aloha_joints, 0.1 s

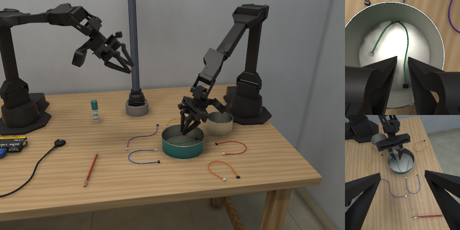R joints 57 8 76 21 60 147, 292 -2 298, 6 66 -75, 100 -9 1, 66. L joints 47 1 127 19 36 136, 281 176 57, 7 -36 -93, -97 -22 1, 16. Camera 1145 66 566, -89 7 -46, 8 100 0
[0.820, 0.011, 2.208, 0.333, 0.627, 2.375, 0.24, 0.989, 0.138, 1.324, 0.369, 1.042, 2.560, 1.00]

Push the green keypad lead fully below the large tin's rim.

[0.812, -0.075, 2.167, 0.288, 0.726, 2.434, 0.41, 0.989, 0.138, 1.324, 0.369, 1.042, 2.560, 1.00]
